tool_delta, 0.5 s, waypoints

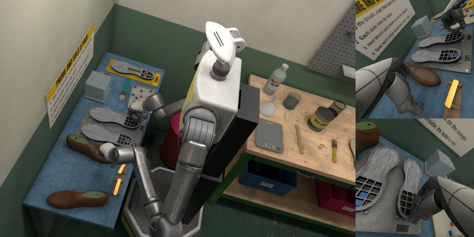R 92 1390 1077, 11 99 -3, -86 11 49, 0, tips 18 38 123, 19 61 124, 7 48 72, -11 45 64. L -17 1336 775, 1 100 0, 63 -1 -77, 45, tips 12 -9 132, 16 -93 134, 7 -47 80, -11 -43 71. Base. Camera 1439, 18 76 62, 97 -24 0

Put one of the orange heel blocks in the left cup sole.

R607492508510496477500t501505498i501496498m500500500r500500500 L500500500t500500500i500500500m500500500r500500500 B500500500
